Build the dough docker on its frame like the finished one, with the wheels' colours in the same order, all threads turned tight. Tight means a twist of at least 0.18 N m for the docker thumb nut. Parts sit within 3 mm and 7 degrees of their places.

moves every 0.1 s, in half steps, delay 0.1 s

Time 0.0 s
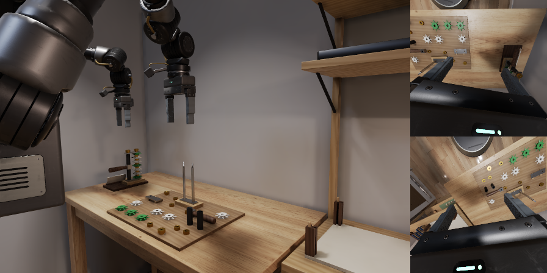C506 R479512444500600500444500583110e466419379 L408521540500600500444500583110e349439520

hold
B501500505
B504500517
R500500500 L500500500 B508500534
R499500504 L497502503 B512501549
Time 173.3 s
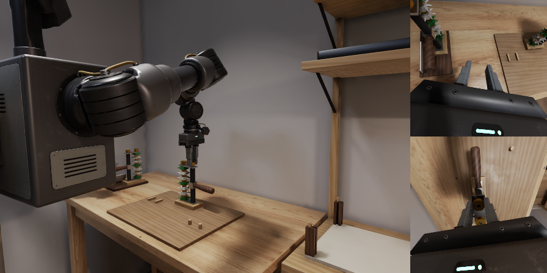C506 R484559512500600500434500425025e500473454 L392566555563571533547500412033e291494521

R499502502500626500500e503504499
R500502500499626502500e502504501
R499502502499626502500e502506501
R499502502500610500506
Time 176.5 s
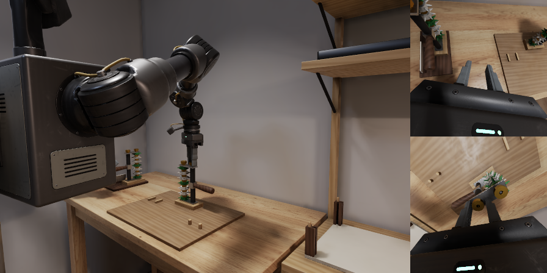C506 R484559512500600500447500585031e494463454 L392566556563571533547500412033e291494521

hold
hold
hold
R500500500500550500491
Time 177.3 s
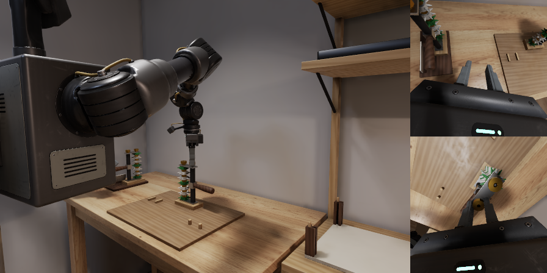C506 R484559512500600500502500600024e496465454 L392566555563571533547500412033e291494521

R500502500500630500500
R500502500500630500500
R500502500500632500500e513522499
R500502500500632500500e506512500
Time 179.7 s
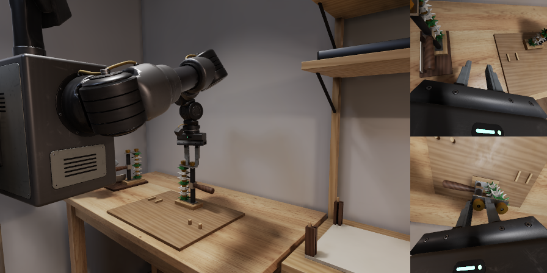C506 R484559512500600500403500526031e500473454 L392566555563571533547500412033e291494521

R500498500500372500500
R498498499500370500500e482468497
R500500500500370500500
R503500499500370500500e494486498
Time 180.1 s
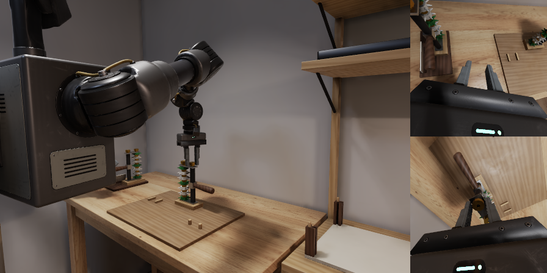C506 R484559512500600500418500442031e497468454 L392566556563571533547500412033e291494521

R500500500500368500500e503500499
R500500500500370500500e503502499
R500500500500370500500e500500500
R500498500500370500500e503502499
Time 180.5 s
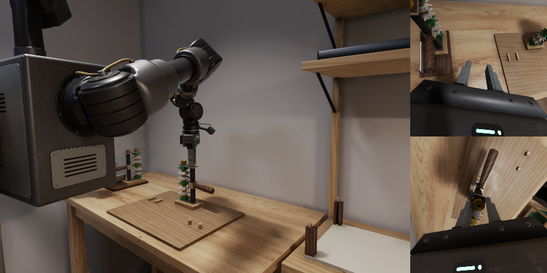C506 R484559512500600500494500400031e496466454 L392566556562571533547500412033e291494521

R500498500500370500500e503502499
R500500500500370500500
R500500500500370500500e498496499
R500500500500370500500e503502499
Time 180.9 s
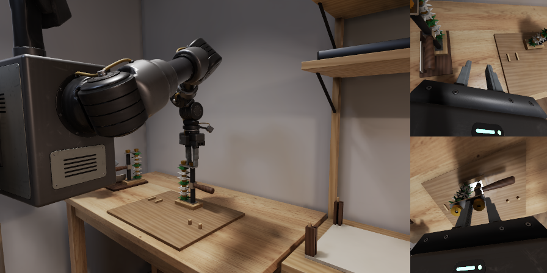C506 R484559512500600500574500433031e495466454 L392566556563571533547500412033e291494521

R501500498500370500500e504504500
R503500499500370500500e500500500
R500500500500370500500e501498498
R500500500500370500500e498498499
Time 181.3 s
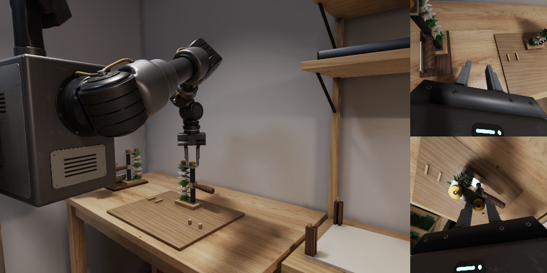C506 R484559512500600500599500515031e496466454 L392566556563571533547500412033e291494521

R500500500500368500500e501498498
R500500500500370500500e503502499
R500500500500370500500e503502499
R501500498500370500500
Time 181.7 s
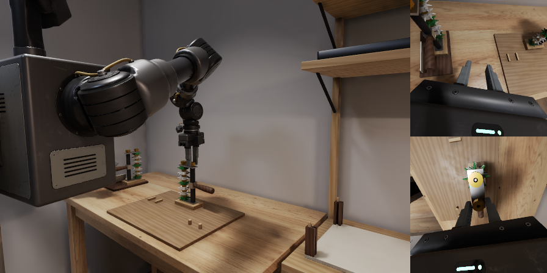C506 R484559512500600500550500587031e496465454 L392566556563571533547500412033e291494521

R501500498500368500500e490484498
R500498500500370500500
R498498499500378500500
R500498500500420500500
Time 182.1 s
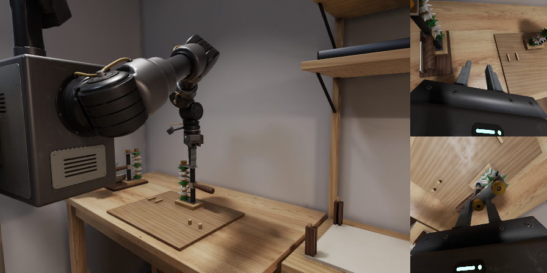C506 R484559512500600500463500593031e494463453 L392566556563571533547500412033e291494521

R500500500
hold
hold
hold
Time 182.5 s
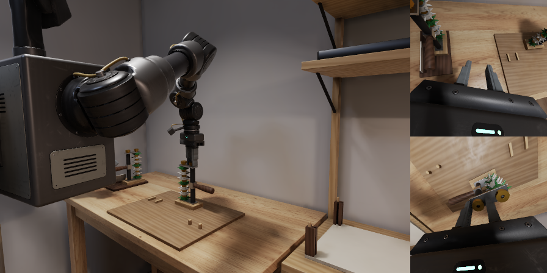C506 R484559512500600500441500581031e492461453 L392566556563571533547500412033e291494521

R501500498500550500491
R500500500500598500500
R500500500500626500500
R502500501500630500500
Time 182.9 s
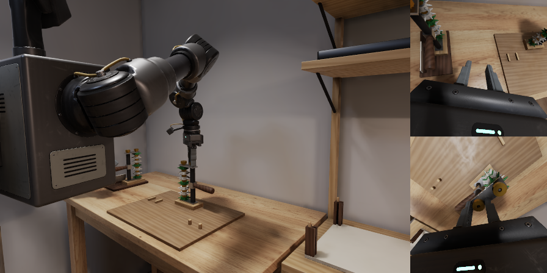C506 R484559512500600500480500598025e494463453 L392566555563571533547500412033e291494521

R500500500500628500500
R500500500500630500500
R500500500500628500500
R500500500502630501500
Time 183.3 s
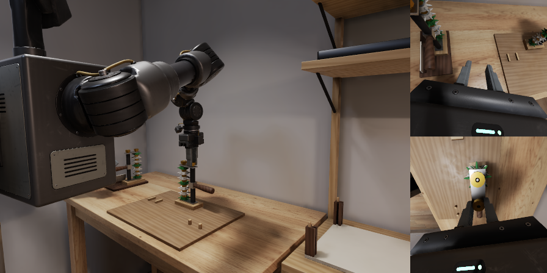C506 R484559512500600500563500578025e497469454 L392566556563571533547500412033e291494521

R501500498502630501500e512520503
R501500498500628500500e506512500
R501500498500628500500e502504501
R501500498500630500500e500500500
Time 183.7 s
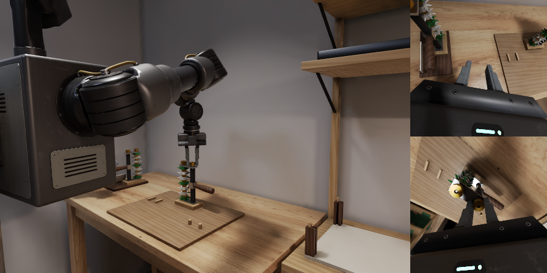C506 R484559512500600500600500501024e500473454 L392566556563571533547500412033e291494521

R501500498500630500500e500500500
R500500500500630500500e500502500
R500500500500630500500e500502500
R498500499500630500500e500502500
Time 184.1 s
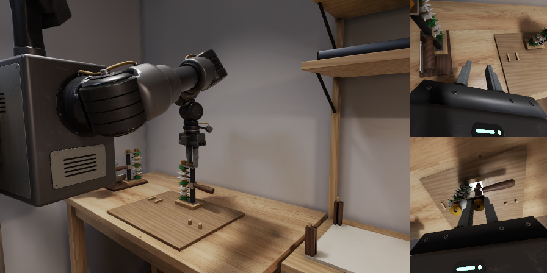C506 R484559512500600500563500423024e500473454 L392566556563571533547500412033e291494521

R498500499500630500500e501500498
R498500499500628500500e501498498
R500500500500628500500e501498498
R500500500500630500500e500500500
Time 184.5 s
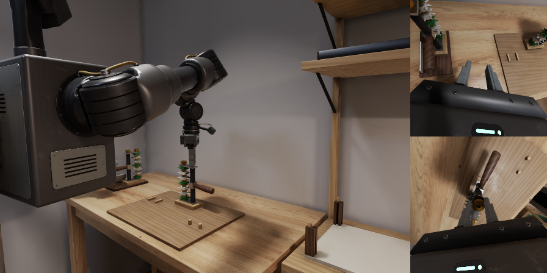C506 R484560512500600500480500402024e500473454 L393566556563571533547500412033e291494521

R500500500500630500500e501498498
R498500499500630500500e501498498
R499500502500630500500e503502497
R499500502500628500500e500502500
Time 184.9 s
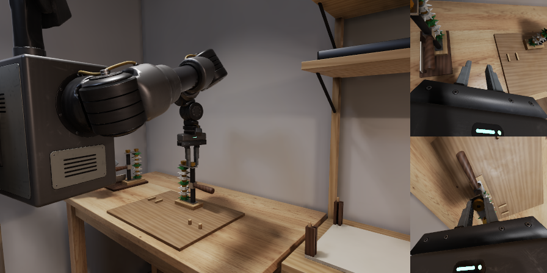C506 R484560512500600500411500454024e500473454 L392566556563571533547500412033e291494521

R499500502500630500500e500500500
R500500500500614500506
R500500500500532500500e499492497
R500500500500440500500
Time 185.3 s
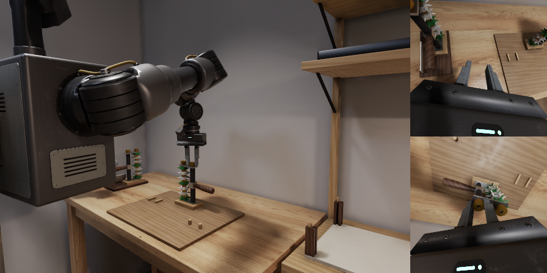C506 R484560512500600500405500531024e500474454 L392566555563571533547500412033e291494521

R500500500500382500500
R498500499500370500500
R500500500502370501500e484468496
R501500498500370500500e489476496
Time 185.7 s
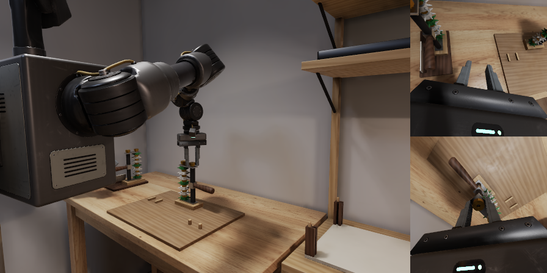C506 R484560512500600500409500458030e498470454 L392566556563571533547500412033e291494521

R503498499500370500500
R500498500500370500500e496494499
R500500500500370500500e500500500
R500500500500370500500e503502499
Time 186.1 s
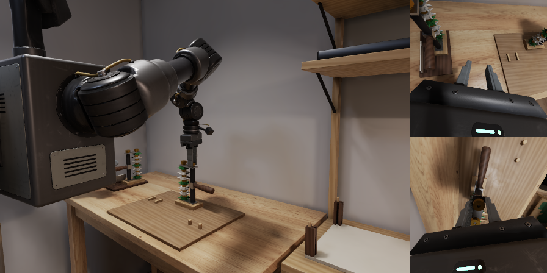C506 R484560512500600500476500403030e496466454 L392566556563571533547500412033e291494521

R500500500500370500500e500500500
R500500500500370500500e500500500
R500500500500368500500e500500500
R500500500500370500500e501498498
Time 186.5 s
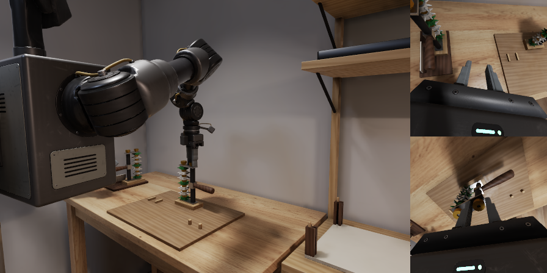C506 R484560512500600500561500421030e496466454 L392566556563571533547500412033e291494521

R501500498500370500500e503502499
R501500498500370500500e503502499
R500500500500370500500e501498498
R500500500500368500500e498496499
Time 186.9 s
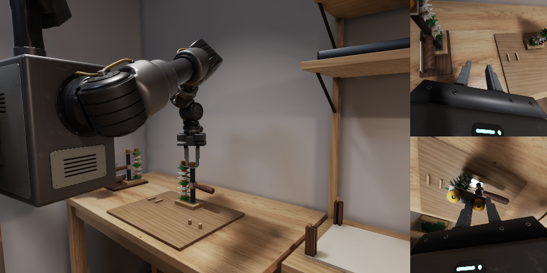C506 R484560512500600500600500497030e496466454 L392566556563571533547500412033e291494521

R500500500500368500500e500500500
R500500500500370500500e503502499
R500498500500370500500e501500498
R500500500500370500500e501498498
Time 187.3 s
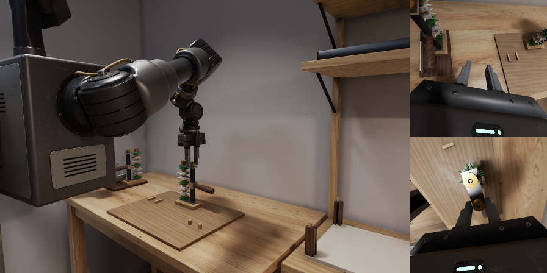C506 R484560512500600500564500577030e496466454 L392566556563571533547500412033e291494521

R501500498500370500500e498496499
R500500500500370500500
R500500500500370500500
R500498500500380500500
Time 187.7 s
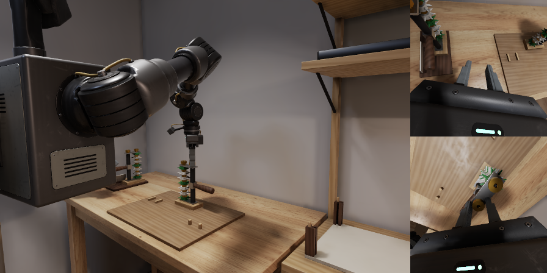C506 R484560512500600500480500598030e495465454 L392566556563571533547500412033e291494521

R501498498500420500500
R501498498500466500500
hold
hold
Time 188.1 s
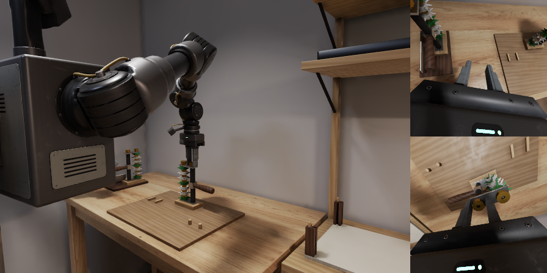C506 R484559512500600500438500578030e492461453 L392566556563571533547500412033e291494521

hold
R500500500500546500492
R500500500500592500500
R500502500500620500500
R500500500500622500500
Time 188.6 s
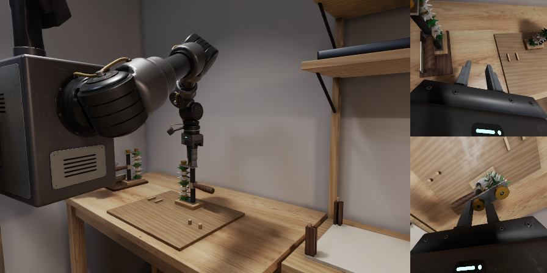C506 R484560512500600500463500593025e494463453 L392566556563571533547500412033e291494521

R500500500500620500500
R500500500500622500497
R500500500500622500500
R500500500502620501500
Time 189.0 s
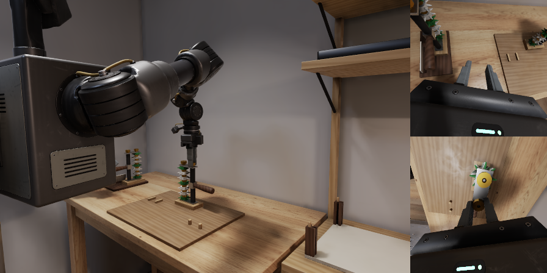C506 R484560512500600500544500590024e497468454 L392566556563571533547500412033e291494521

R500500500502620501500
R500502500500622500500e508518501
R500502500500622500500e499504502
R500502500500616500500
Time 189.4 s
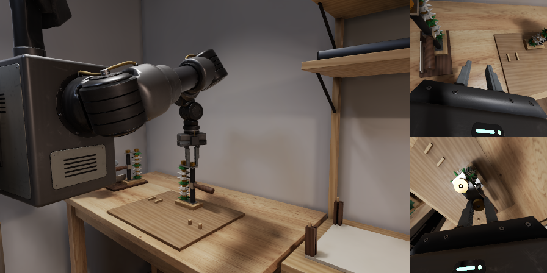C506 R484560512500600500596500528024e500473454 L392566556563571533547500412033e291494521

R500502500500590500500e502506501
R500502500499562502500
R500502500500544500500e496492499
R500502500500540500500
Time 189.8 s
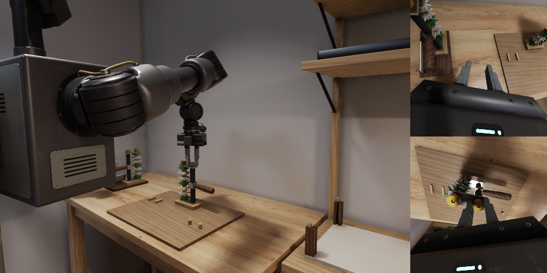C506 R484560512500600500594500465024e500474454 L392566556563571533547500412033e291494521

R500502500500540500500
R500502500500544500500e500500500
R500502500500570500500
R500502500500598500500e500498500
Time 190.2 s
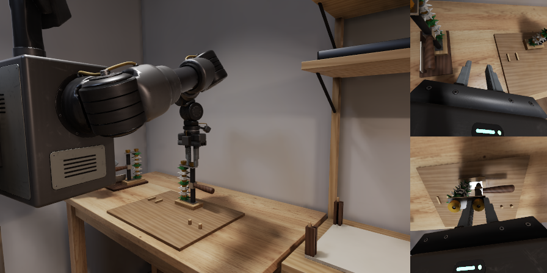C506 R484560512500600500580500440024e500474454 L392566556563571533547500412033e291494521

R500502500500618500500e498494499
R500502500500620500500
R500502500500620500500e499504502
R500502500499618502500e500500500
